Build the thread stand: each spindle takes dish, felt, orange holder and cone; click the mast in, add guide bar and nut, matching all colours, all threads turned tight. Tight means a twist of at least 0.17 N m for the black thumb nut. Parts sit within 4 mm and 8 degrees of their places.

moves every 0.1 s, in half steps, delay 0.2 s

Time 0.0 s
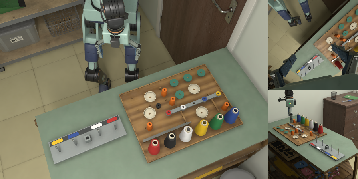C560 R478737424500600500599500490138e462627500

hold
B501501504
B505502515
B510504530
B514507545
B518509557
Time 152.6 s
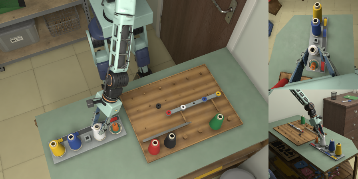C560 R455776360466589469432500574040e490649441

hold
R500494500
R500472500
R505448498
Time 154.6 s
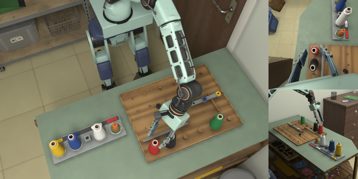C560 R517766343464589472436499577054e514665437

hold
hold
hold
R500516500
R500532500
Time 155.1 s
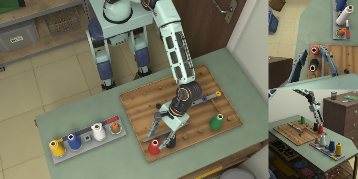C560 R517768343464589471436499577054e514666437

R499544502
R499544502
R500534500
R500524500
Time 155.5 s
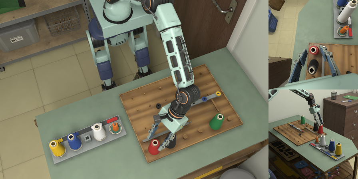C560 R517775343464589471436499577054e515669436

R501512498
hold
hold
hold
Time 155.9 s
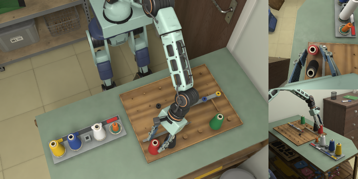C560 R517780343465589471436499577054e516672434

R499500502500500500479
hold
hold
hold
hold
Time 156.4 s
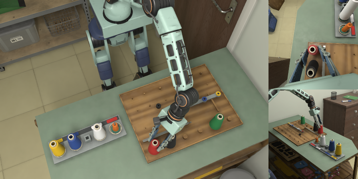C560 R517780343465589471436499577040e516672434

hold
R500486500500500500493
R498464499500500500504
R486446506
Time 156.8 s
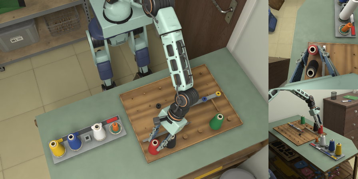C560 R517779343464589471436499577040e516672434

R465442520
R440448534
R422456543500502500500
R413464550
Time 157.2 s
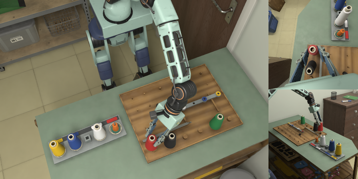C560 R512769346465589471435499576040e513664438

R411470551
R409472550e464448540
R409474550
R416476549
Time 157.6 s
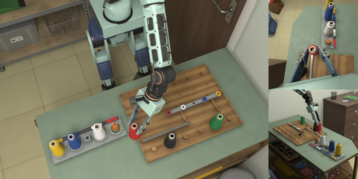C560 R496762355465589471436500577040e504650447

R423480544502502501500
R443490531
R468504517
R489508508
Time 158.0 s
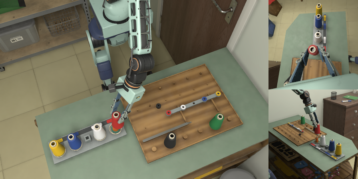C560 R475756366465589471436500577040e496640455

R499504502
R500500500
hold
hold
hold
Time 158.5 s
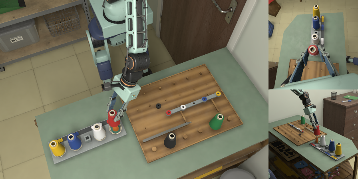C560 R473758368464589472437499577040e495639456

R500508500
R500516500
R500518500
R502520501
R500530500
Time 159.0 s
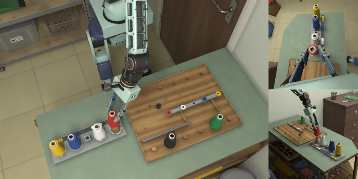C560 R473759368465589472437499577040e495640455

R500542500
R500552500
R500556500
R500546500
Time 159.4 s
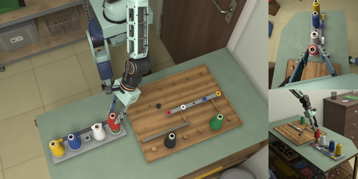C560 R473766368464589472437499577040e497643452

R500528500
R502512501
hold
hold
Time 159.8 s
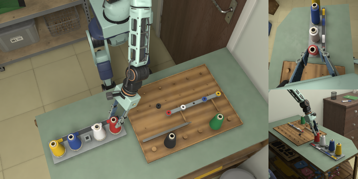C560 R473776368464589472437499577040e500648447

R500500500500500500514
hold
hold
hold
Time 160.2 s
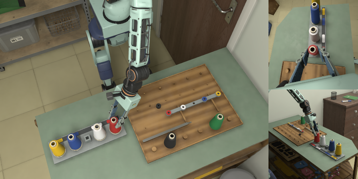C560 R473776368464589472437499577040e501648446

R500496500
R503476499
R509454500
R531442500498504504500
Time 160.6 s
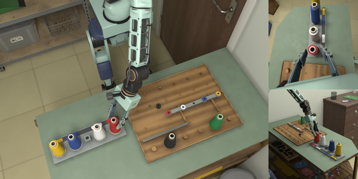C560 R473776368464589472437499577054e500648447

R557440498498508508500
R585452497496512512500e557506525
R597470496494514512500e570522516
R603484497494514512500e572534508
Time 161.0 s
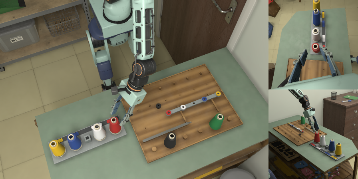C560 R480764368461588472439498579054e502644453

R605490498494514512500
R603496497493514514500
R603502497493514514500
R604512495493512514500
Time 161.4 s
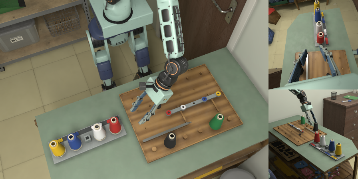C560 R502759367450582472448497585054e517650455

R601524496492512512500
R589544497492510512500
R579560496493508510500
R564580497494506508500
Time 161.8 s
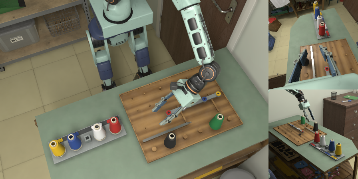C560 R524761366439575474457497590054e532665453

R544590498495504504500
R526588498496502503500
R513576497
R503554499
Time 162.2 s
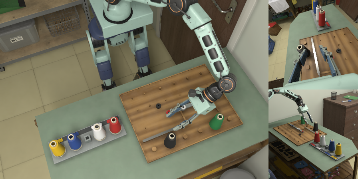C560 R537775366433570474462498592054e541687448

R500532500
R500512500
hold
hold
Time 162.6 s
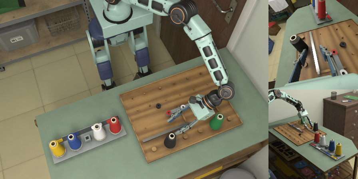C560 R539790366432569474463499593054e543697446

hold
hold
R501518498500500500474
R501534498
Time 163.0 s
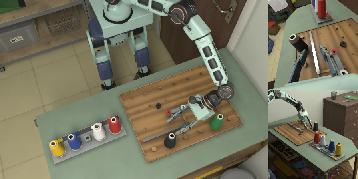C560 R539790366433569473462499593054e543697446

R500536500
R500526500
hold
R500504500
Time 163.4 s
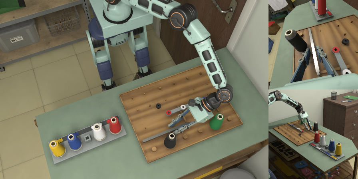C560 R540796365433569473463499593028e543701445

hold
hold
R500500500500500500472
hold
hold
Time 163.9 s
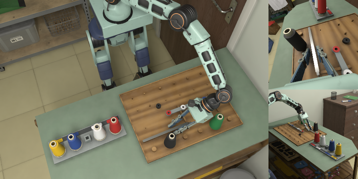C560 R539797365433569473462499593028e543703445

hold
hold
hold
R497488501499502497500
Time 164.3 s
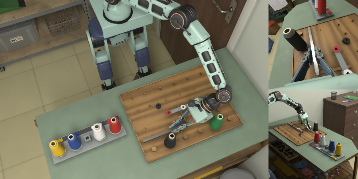C560 R540797365433569473462499593011e543703445

R493468501497502496500
R477444497491504486500
R454430494485510472500e477374527
R434424493480516460500e456354529
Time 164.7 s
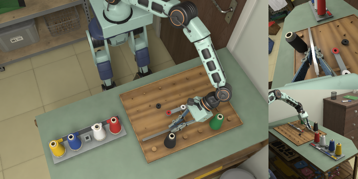C560 R538793365434570473463502593011e543699446

R427424494479520458500
R423426496480522456500
R421426495482522457500
R424426494484522458500
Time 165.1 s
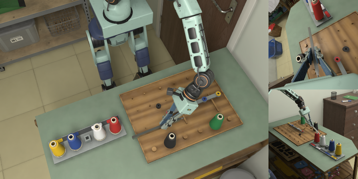C560 R525777364454583468478525594011e534670452

R425426493485522459500
R425426493487524460500
R423426492487524460500
R423426492488524462500
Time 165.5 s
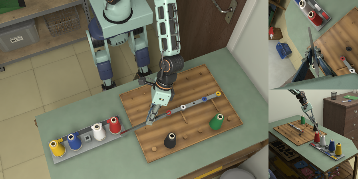C560 R508761363477590462505540592011e514647457

R425426493490524463500
R427426494492524464500
R423424492492524464500
R423426492493524465500
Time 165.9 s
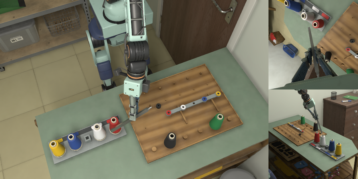C560 R492745361496590457534542584011e491634464

R423426492495526466500
R423426492494526468500
R420430493494526468500
R414436492494528468500
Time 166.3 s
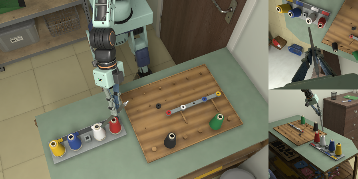C560 R475729359511587452559533574011e476629471

R410448492495530466500
R411472490497530467500
R414508492498526470500
R426546491498522474500
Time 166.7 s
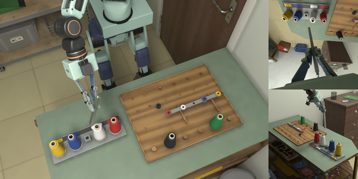C560 R456716358521581445580518557011e469628474

R442576495497518480500
R463594497499514488500
R479604498500508491500
R487600500500504496500e474530450
